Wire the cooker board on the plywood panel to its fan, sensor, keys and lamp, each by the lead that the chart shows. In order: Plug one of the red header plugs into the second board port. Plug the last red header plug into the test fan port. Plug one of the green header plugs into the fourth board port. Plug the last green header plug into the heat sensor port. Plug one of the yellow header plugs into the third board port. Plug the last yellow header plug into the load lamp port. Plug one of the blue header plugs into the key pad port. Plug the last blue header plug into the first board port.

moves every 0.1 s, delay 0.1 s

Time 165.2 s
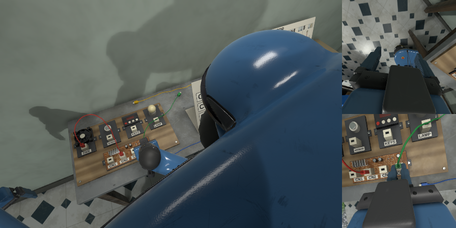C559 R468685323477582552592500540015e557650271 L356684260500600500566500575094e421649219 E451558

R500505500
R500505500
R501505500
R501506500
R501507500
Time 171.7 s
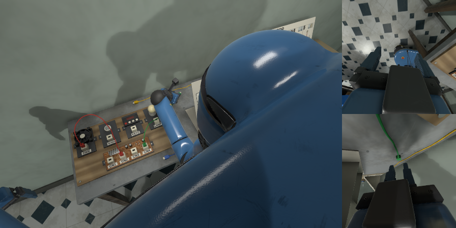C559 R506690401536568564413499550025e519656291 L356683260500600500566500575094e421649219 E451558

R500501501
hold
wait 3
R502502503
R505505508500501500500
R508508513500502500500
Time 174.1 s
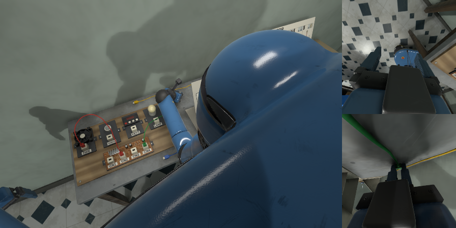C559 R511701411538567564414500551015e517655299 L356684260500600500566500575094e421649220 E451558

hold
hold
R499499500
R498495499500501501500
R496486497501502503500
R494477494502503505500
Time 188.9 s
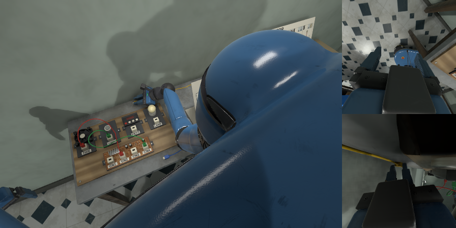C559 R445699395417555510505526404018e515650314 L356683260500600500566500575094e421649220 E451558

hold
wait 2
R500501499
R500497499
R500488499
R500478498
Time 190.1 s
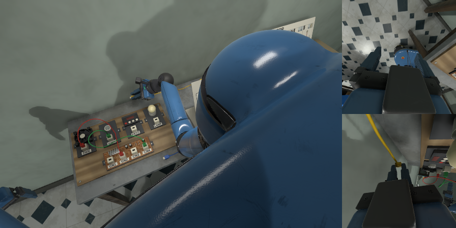C559 R446682391421561509516535408015e515652309 L356683260500600500566500575094e421649219 E451558

R502473483512489491500
R503475482511490491500
R503476482511490491500
R502478481512490491500
R502480481512490491500
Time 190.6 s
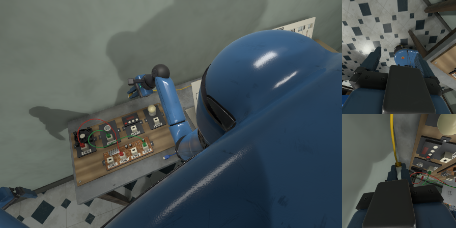C559 R447666380432573510542550425015e514653305 L356683260500600500566500575094e421649219 E451558

R502482479511490491500
R503484478511490490500
R503486478511490490500
R503488477511490491500
R503492475511490491500
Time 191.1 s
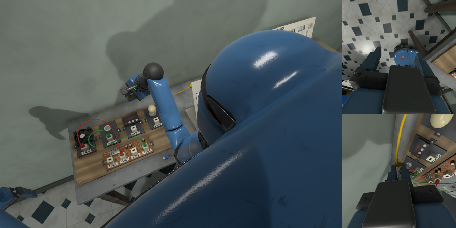C559 R449657369444581516564555446015e513654301 L356683260500600500566500575094e421649219 E451558

R503494475511490491500
R503496474512490491500
R503497474512490491500
R503499474511490491500
R503500474511490491500
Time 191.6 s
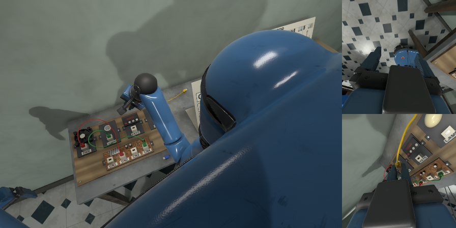C559 R451655355455585525581551472015e515656292 L356684260500600500566500575094e421649219 E451558

R504500474511490491500
R504500474511490491500
R504500473511490490500
R503499472512490490500
R503499472512490491500
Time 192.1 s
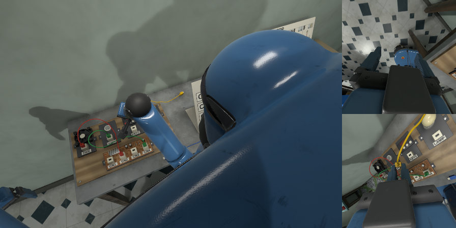C559 R453655340465586537592538499015e521657283 L356683260500600500566500575094e421649219 E451558

R504501472511490491500
R504503471511490491500
R504506471511490491500
R503513473511490491500
R503519475511490491500
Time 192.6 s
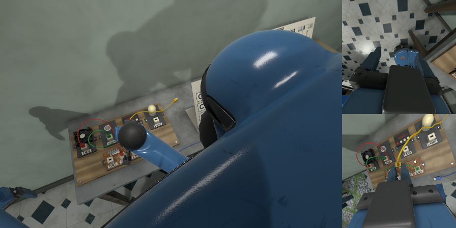C559 R454657324471582549595519524015e532656278 L356683260500600500566500575094e421649219 E451558

R502527480511490491500
R502534486510491492500
R501541493507494495500
R500543497503497498500
R500536499
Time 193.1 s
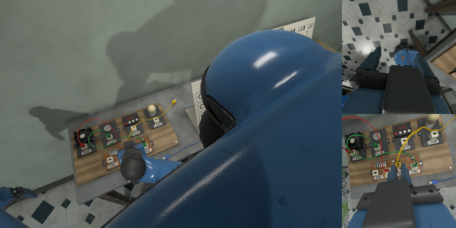C559 R455675316474576560592500539015e546654280 L356683260500600500566500575094e421649219 E451558

R501526499500499500500
R501514500
R500506500
R500502500
hold
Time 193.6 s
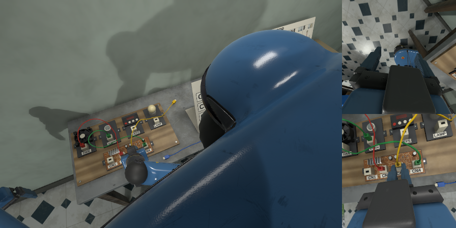C559 R455685316474576559592500540015e550653280 L356683260500600500566500575094e421649219 E451558

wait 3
R500500500498500499500
R499501499495500498500
R499502499494500498500
R500502500
R500503500
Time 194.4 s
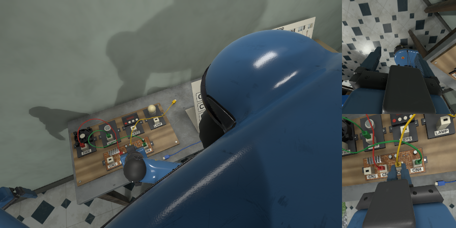C559 R455686316476580555592500540015e548654279 L356683260500600500566500575094e421649219 E451558

R500504500
R500504500
R500505500
R501506500
R501507500
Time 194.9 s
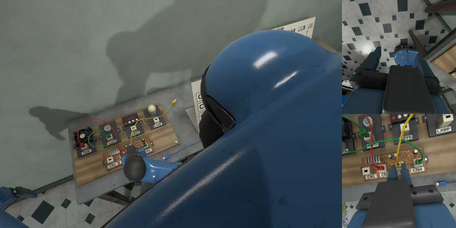C559 R455687316475580555592501540015e548654279 L356683260500600500566500575094e421649219 E451558

R501508500
R501510500
R501510500
R500509500
R500507500
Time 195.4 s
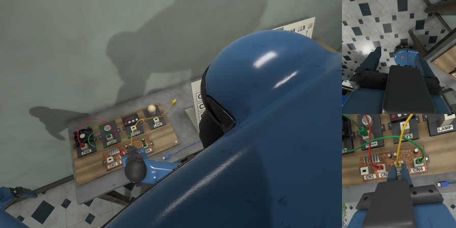C559 R455689316475579555592501540015e548653279 L356683260500600500566500575094e421649220 E451558

hold
hold
R500504500
R501501499498500498510
hold
hold
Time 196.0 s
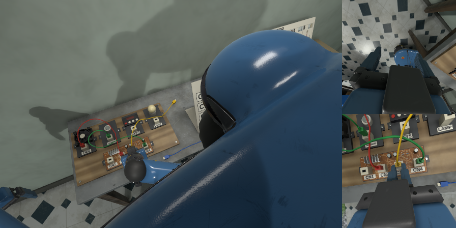C559 R455689316476580555592500540017e548653279 L356684260500600500566500575094e421649219 E451558

R500499499
hold
hold
R500500501
hold
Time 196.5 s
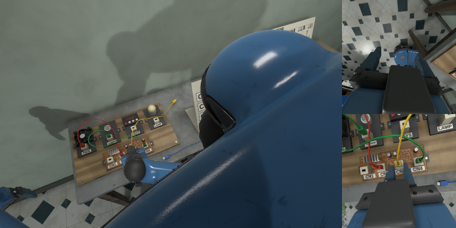C559 R455689316476581554592500540025e548654279 L356683260500600500566500575094e421649219 E451558

hold
R501498498
R501496497
R502492495
R503487493
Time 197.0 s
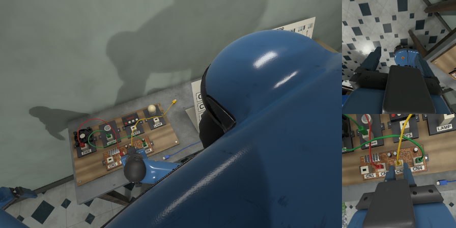C559 R455689315476580554592500540025e548653279 L356683260500600500566500575094e421649219 E451558

R505478490
R507472487
R506472487
R505476490
R503483493
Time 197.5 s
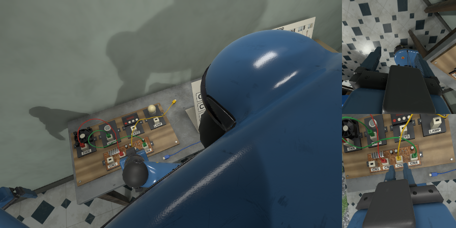C559 R458675309476580554592500540025e548653282 L356683260500600500566500575094e421649219 E451558

R501490496
hold
R500499500
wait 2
B497499500
B487495500
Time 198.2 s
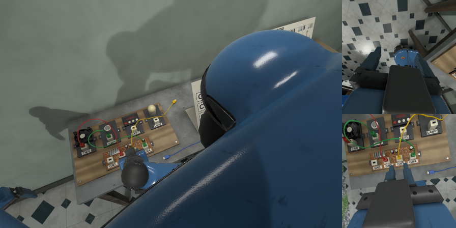C559 R459672308476581554592500540025e547654283 L356683260500600500566500575094e421649219 E451558

R501499499 B474490501
R504498498500500501500 B462486501
B453483501
B447481501
B444479501
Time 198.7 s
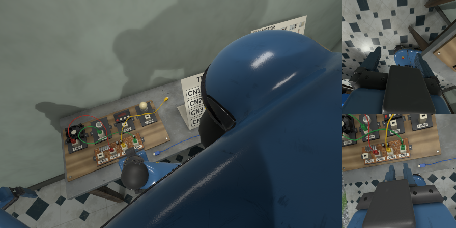C559 R459672307476581554592500540025e547654282 L357684260500600500566500575094e422649219 E451558

B446480501
B452482501
B459485501
B470489500
B483494500
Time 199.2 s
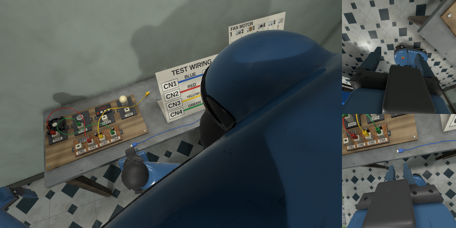C559 R458671308476580554592501540025e546654283 L356683260500600500566500575094e420649220 E451558

hold
hold
hold
hold
hold
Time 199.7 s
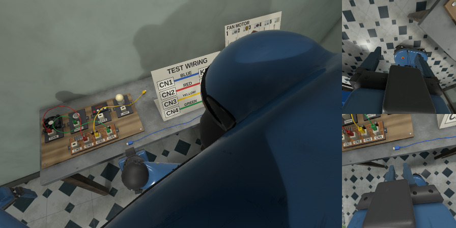C559 R459672307476581554592500540025e548654282 L357684260500600500566500575094e422649219 E451558

hold
hold
hold
hold
hold
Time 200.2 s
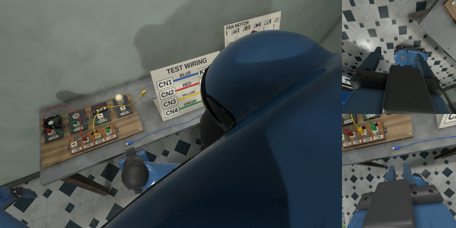C559 R459671307476581554592500540025e547654283 L356683260500600500566500575094e421649219 E451558

R500500504500499498500
R500501509500497496500
R499503516500493493500
R498504523500491490500
R497504526500490488500
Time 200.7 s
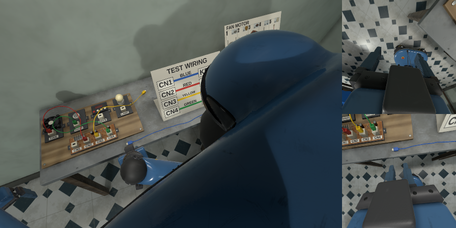C559 R458672312478582553589495545025e545654281 L356683260500600500566500575094e421649219 E451558

R497504527500488487500
R498504526500488487500
R498504525500488487500
R498504524500488487500
R498504524501488486500
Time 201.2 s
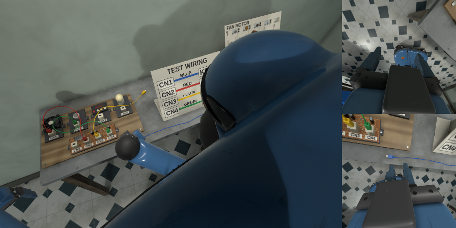C559 R457675326487587548574475563025e535656277 L356683260500600500566500575094e421649219 E451558

R498503523501488486500
R498503523500488487500
R498503522500488487500
R498503522500488486500
R498503522501488486500
